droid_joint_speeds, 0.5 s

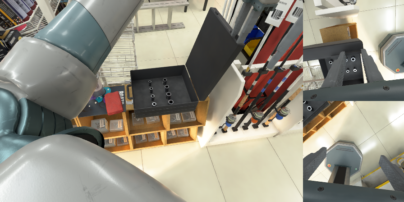R joints 112 27 -82 109 -65 100 -94, 493 -76 582, 0 0 -100, 0 -100 0, 128. L joints 104 16 -99 63 104 -92 1, 740 110 473, 0 1 -100, -71 -71 0, 37. Torso joints 737. Camera 114 45 818, 46 35 -82, 60 -80 0

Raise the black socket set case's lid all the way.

[0.00, 0.00, 0.00, 0.00, 0.00, 0.00, 0.00, 0.00, 0.00, 0.01, 0.00, 0.01, 0.00, 0.00, 0.00, 0.60, 0.000]
